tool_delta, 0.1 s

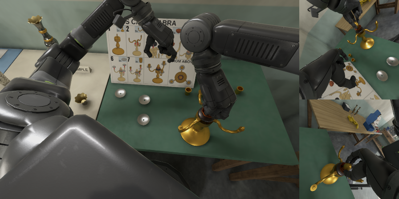R 176 394 211, 0 100 0, 54 0 -84, 21, tips 16 29 124, 24 65 125, 6 64 125, -10 40 64, -21 39 58. L 29 388 414, 0 100 -1, -92 0 40, 40, tips 15 -9 116, 15 -84 117, 6 -44 74, -10 -40 66, -21 -39 59. Base. Head 35 57. Camera 609, -2 85 52, 100 2 0

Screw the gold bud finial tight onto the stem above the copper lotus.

R501500500500500547485t499510497i499495498m500496498r500500497l501501497 L499500500500500500501t500500500i500500500m500500500r500500499l500499499 B500500500
